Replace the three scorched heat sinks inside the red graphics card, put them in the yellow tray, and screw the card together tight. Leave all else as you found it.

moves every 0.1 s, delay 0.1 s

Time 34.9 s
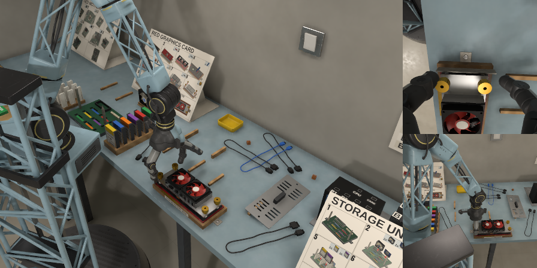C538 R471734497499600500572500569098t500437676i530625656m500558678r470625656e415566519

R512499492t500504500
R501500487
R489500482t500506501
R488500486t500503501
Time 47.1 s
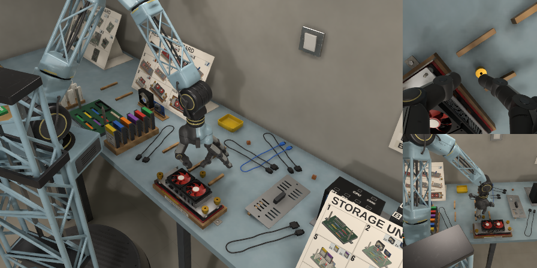C538 R493732503501600500599499516027t500474676i530615665m500524679r470616665e425576541

R454480498500484501500i500505496r500504496e453474475
R458487487500484501500r500505496
R463495474500484501500r500503497
R471503467499487501500i500501499r500504496
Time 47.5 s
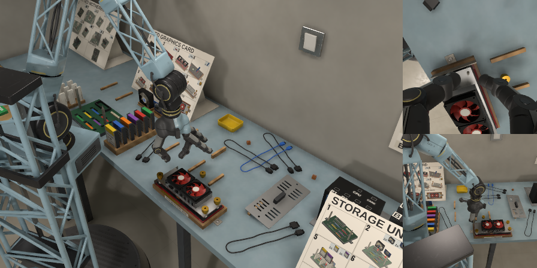C538 R472724500501600501591499541028t500473676i530624658m500525679r470622659e403563524

R480508469499490501500
R488514478499494501500
R495517488499497501500
R498518495
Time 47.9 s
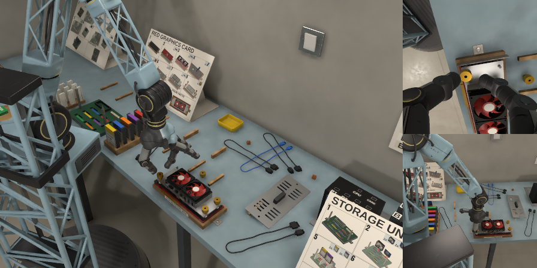C538 R464728489500600501585499553028t500473676i530625657m500525679r470624657e407563520

R499515499t500502500m500497500
R500508500500500500500t500505500m500494500
R500502500t500505500m500494500
Rt500505500m500495499
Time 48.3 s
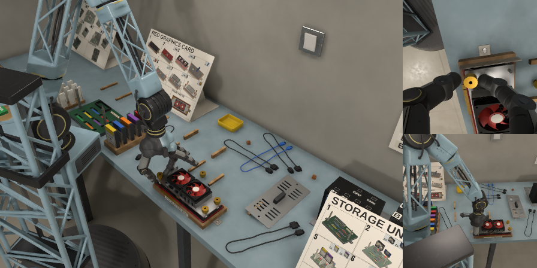C538 R464733489499600500585500553024t500475676i530625657m500522679r470625657e412565521

Rt500501499i500499501m500496498r500499501
Rt500503498i500495504m500491496r500496504
Rt500506497i500493506m500487495r500493506
Ri500492506r500493506
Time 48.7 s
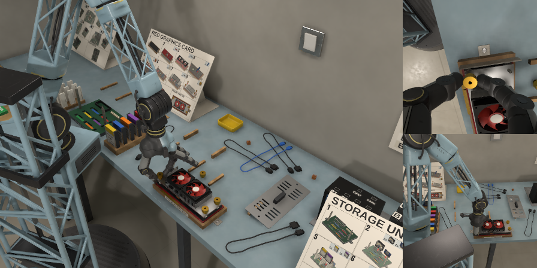C538 R464733489500600500585500553018t500479675i530621660m500520678r470621660e412565521

R500499500500497500500i500492506r500492506
R500499500500485500500i500492506r500492506
R500499500500472500500i500492505r500492506e499498493
R500499500500465500500i500492505r500492505e499499496
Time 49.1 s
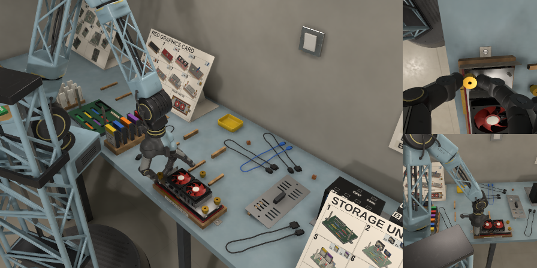C538 R464733489500600500572500570017t500479675i530611668m500519678r470612667e412565519

R500499500500464500500i500492505r500492505e499499499
R500499500500464500500i500492505r500493504e499499499
R500500500500464500500t500506498i500492505r500493504e499499499
R499500500500464500500i500493504e499500499
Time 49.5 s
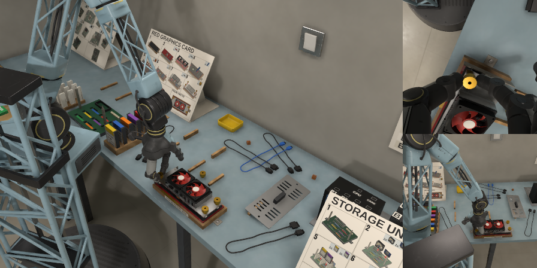C538 R464733489500600500526500597017t500479675i530601674m500519678r470603673e412565519

R499499500500466500500e498499499
R500497500500478500500i500498501r500497501
R500496500
R500497500500499500500r500498501
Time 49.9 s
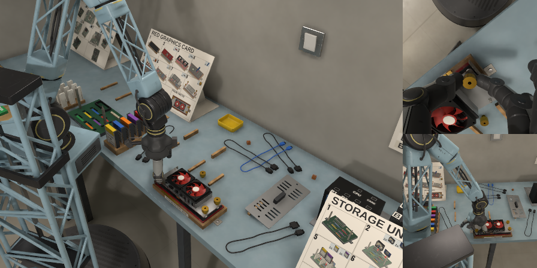C538 R464733489499600500493500600017t500479675i530597676m500519678r470598675e411564518

Rr500497501
hold
hold
R500497500
R500495501t500504499m500492497
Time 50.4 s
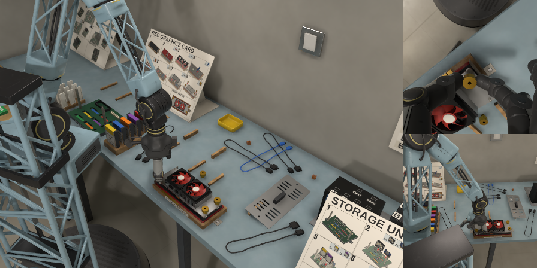C538 R464732489499600500493500600017t500479675i530597676m500519678r470595676e411564518

R500492505500498500500t500503499
R502491510500495500500i500501499m500494498r500502499
R504494523500490500500t500503499i500502498r500504498
R507500537500485500500i500504498m500495498r500506497
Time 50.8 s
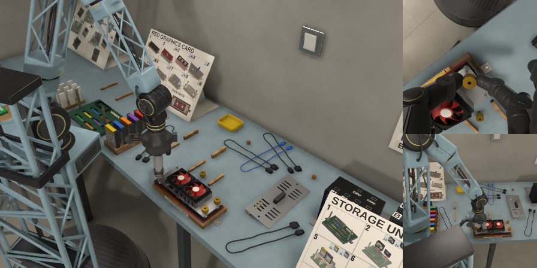C538 R464729492500600500488500599017t500478675i530597676m500519678r470596676e406562517

R508505547500480500500t500503499i500505497r500506497e501503518
R508510549500478500500i500505497r500505497
R508518546500480500500i500504498m500495499r500504498
R508525540500483500500i500504498r500504498
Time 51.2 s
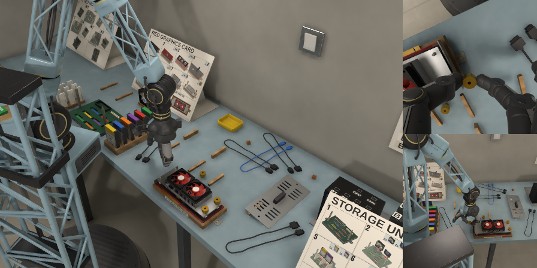C538 R468732511499600499460500592018t500478675i530602672m500519678r470602672e409565527

R506525531501487500500
R504521521501491499500i500502499r500502499
R501516510501495499500r500502499
R500512504
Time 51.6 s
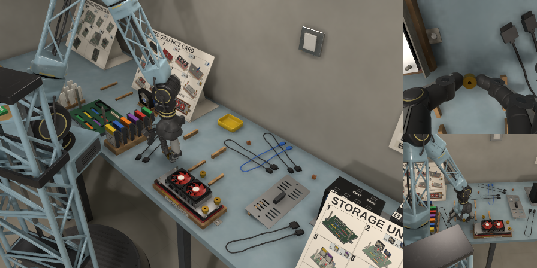C538 R470741523499600499445501584018t500478675i530606671m500519678r470605671e416569533

R500506501i500501499
R500501500501500500500
hold
hold
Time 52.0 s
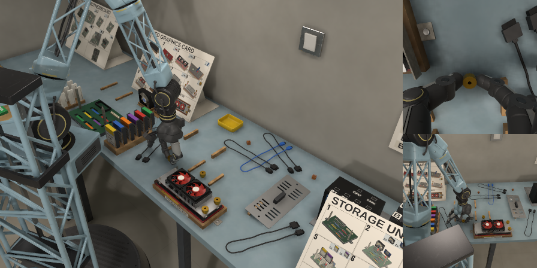C538 R470744524500600499444500583018t500478675i530607670m500519678r470607670e419571533

Rt500502500m500496499
R500499500t500501500m500499500
Rt500499500m500501500
R500498500
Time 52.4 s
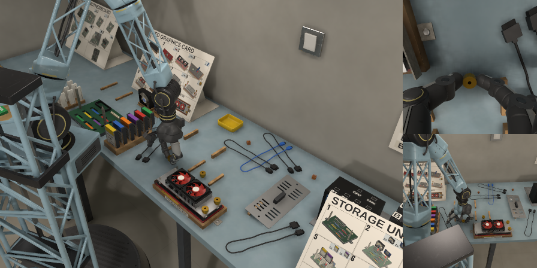C538 R470744524500600500444500583019t500478676i530607670m500520679r470607670e419571533

R500492500t500499500m500501500
R500487500t500499500e485494499
R500490500t500497500m500503500e488497505
Rt500495500i500506496m500506500r500507496e494501511
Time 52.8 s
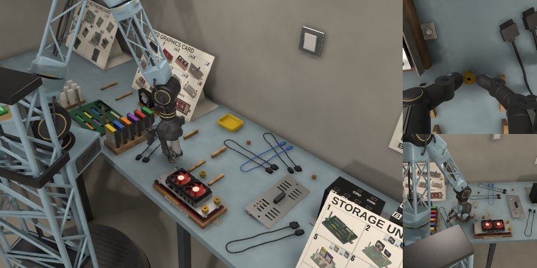C538 R470741524500600500444500583021t500477675i530607670m500521679r470607670e416569532

Ri500511492m500505499r500512492e497503514
Ri500512492r500513491e497504515
Ri500509493r500510492e496504515
Ri500506495r500506495e496504515
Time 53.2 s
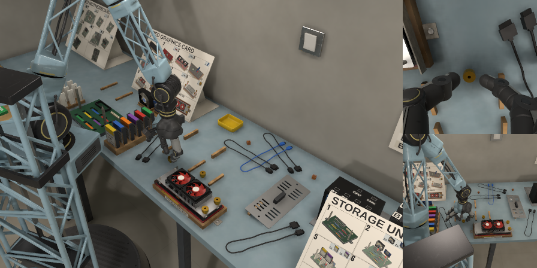C538 R470740524500600500444500583030t500472676i530619661m500526678r470620661e413571539

Ri500504496r500503497e496505516
Re496505517
Rr500502498e496506517
Ri500501499r500504496e496506518
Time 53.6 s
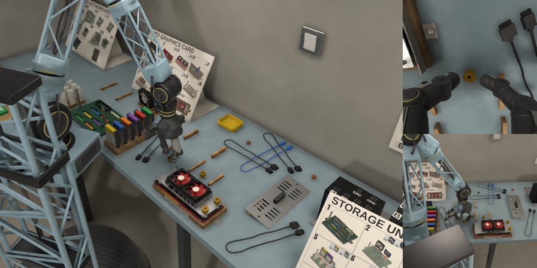C538 R470740524500600500444500583031t500472676i530624657m500526678r470621660e412573545

Re496507518
Re496507519
R502492495t500496500m500504500r500505496e493503512
R506479487t500492500m500507500e488495498
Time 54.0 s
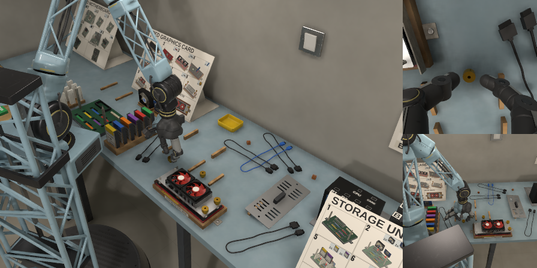C538 R470740524500600500444500583031t500472676i530624657m500526678r470621660e410575551

R512470477t500489500m500510500r500503497e488490487
R518468469t500488500m500511500e494491483
R522469465500501500500t500488500m500512500e500493484
R522471461500503501500t500488500m500511500e505496488
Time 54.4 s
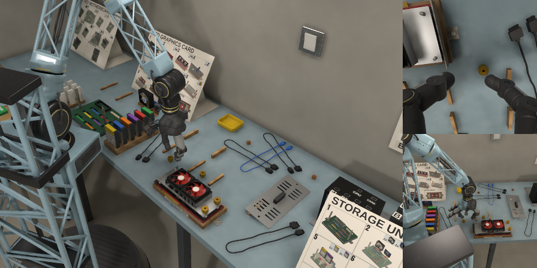C538 R476727513500600500444500583054t500460676i530624657m500538678r470625656e406571545

R523476459499508500500t500488500m500511500e513501493
R525482457499515500500m500508500e521507499
R526491455499523500500e532514505
R526500454499531500500e542522509
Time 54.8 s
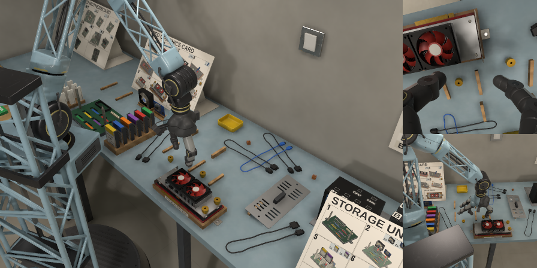C538 R484718498500600500454500589077t500449676i530624657m500549678r470625656e411571543

R526506454500536500500e549527510
R526509455500538500500
R526510455499539500500
R525510455499539500500e551535500
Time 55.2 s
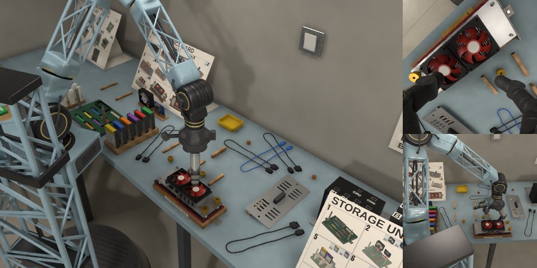C538 R496720479499600501503499600081t500447676i530624657m500551678r470625656e431582546

R523509458500536499500e548538502
R518508467500528499500e541539507
R510504482499516499500e524526507
hold
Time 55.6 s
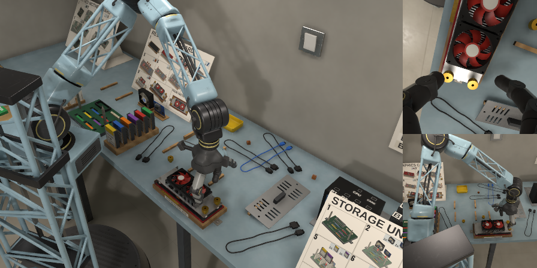C538 R505724461499600501552500585081t500447676i530624657m500551678r470625656e452598547

hold
hold
R500500500
R500500500500500500500
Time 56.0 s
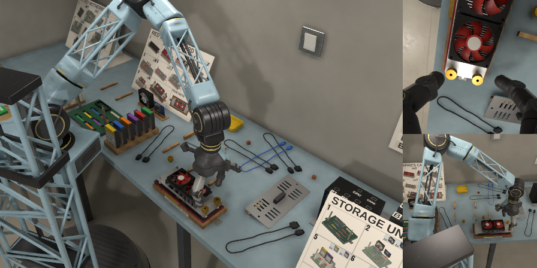C538 R506724460500600500556500583081t500447676i530624657m500551678r470625656e454601548

hold
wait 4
R500500501
B500500498
R500500502 B500500497
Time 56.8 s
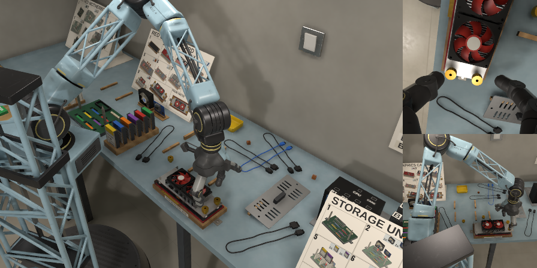C538 R506724460500600500556500583081t500447676i530624657m500551678r470625656e454601548

B500500496
R500499503500499500500 B499500495
R501499504 B499500494
R501500505500499500500 B499500493
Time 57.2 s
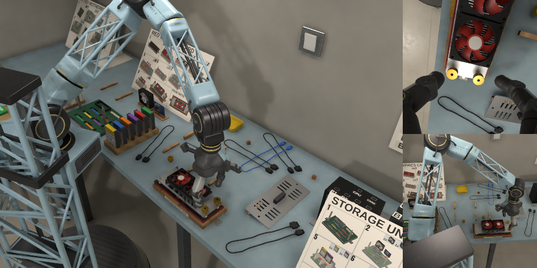C538 R506724459500600500557500582081t500447676i530624657m500551678r470625656e454600548

R501500506500499500500 B499500492
R501500507500499500500 B499500491
R501500508500498500500 B499500490
R502500509 B499500489
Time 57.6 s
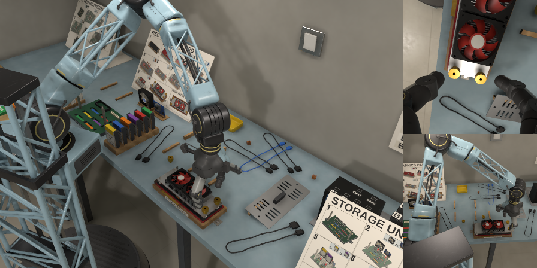C538 R506724458500600500557500582081t500447676i530624657m500551678r470625656e454600546

R502500510500498500500e497502507 B499500488
R502500511500498500500e496502508 B499500487
R502500513500498500500e495500507 B499500486
R503500513501497500500e495499507 B499500485
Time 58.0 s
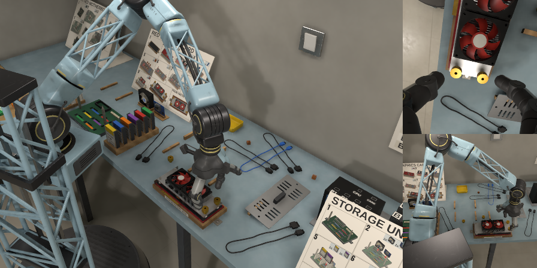C538 R506724457500600500558500582081t500447676i530624657m500551678r470625656e454600546

R503500514500497500500 B499500484
R503500515500497500500 B498500483
R503499517500497500500 B498500482
R503499517500497500500 B498500482
